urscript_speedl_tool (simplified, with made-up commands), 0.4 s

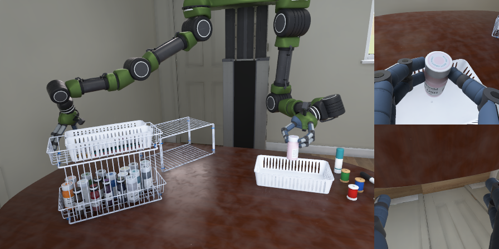R -538 377 1074, -21 97 -14, -31 -20 -93, 126, tips 0 -75 146, 12 74 147, -12 74 147. L 364 334 884, -57 42 -71, -78 0 63, 27, tips 0 22 145, 12 -22 147, -12 -21 147. Camera 1234, -1 28 96, 100 4 0

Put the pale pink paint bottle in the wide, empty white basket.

right: speedl(in_tool([0.000, 0.000, 0.000, 0.00, 0.00, 0.00]), a=5)
right: rq_move(0)
right: set_thumb([0.000, 0.000, 0.000])
right: set_index([0.000, 0.000, 0.000])
right: set_middle([0.000, 0.000, 0.000])
left: speedl(in_tool([-0.123, -0.001, 0.056, 0.00, 0.00, 0.00]), a=5)
left: rq_move(230)
left: set_thumb([0.000, 0.000, 0.000])
left: set_index([0.000, 0.000, 0.000])
left: set_middle([0.000, 0.000, 0.000])
